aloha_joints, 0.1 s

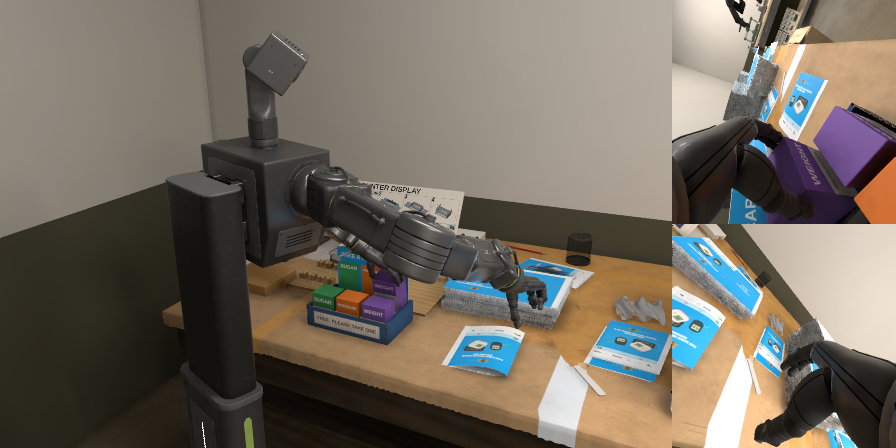R joints 85 108 -111 124 36 -28 40, 392 -459 1039, 19 -16 -97, 98 9 17, 67, tips 13 -1 104, 20 79 105, 5 79 105, -8 34 55, -18 32 50. L joints 60 40 -99 118 15 -45 27, 434 21 948, 41 5 -91, -32 94 -9, 66, tips 13 1 105, 20 -78 105, 6 -78 105, -8 -35 47, -18 -34 43. Torso joints 857. Base. Camera -664 -1151 1672, 59 74 -33, 78 -63 -3
[1.051, 0.697, -1.733, 2.063, 0.258, -0.780, 0.469, 0.82, 0.013, 0.001, 0.105, 0.020, -0.078, 0.105, 0.006, -0.078, 0.105, -0.008, -0.035, 0.047, -0.018, -0.034, 0.043, 1.487, 1.884, -1.941, 2.168, 0.631, -0.496, 0.694, 0.83, 0.013, -0.001, 0.104, 0.020, 0.079, 0.105, 0.005, 0.079, 0.105, -0.008, 0.034, 0.055, -0.018, 0.032, 0.050, 0.857, 0.000, 0.000, 0.000]

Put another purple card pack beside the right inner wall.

[1.074, 0.695, -1.747, 2.013, 0.351, -0.711, 0.448, 0.64, 0.013, -0.035, 0.101, 0.019, -0.060, 0.105, 0.005, -0.059, 0.103, -0.008, -0.035, 0.047, -0.018, -0.034, 0.043, 1.487, 1.883, -1.942, 2.168, 0.631, -0.496, 0.694, 0.83, 0.013, 0.000, 0.104, 0.020, 0.079, 0.105, 0.005, 0.079, 0.105, -0.008, 0.034, 0.055, -0.018, 0.032, 0.050, 0.857, 0.000, 0.000, -0.001]
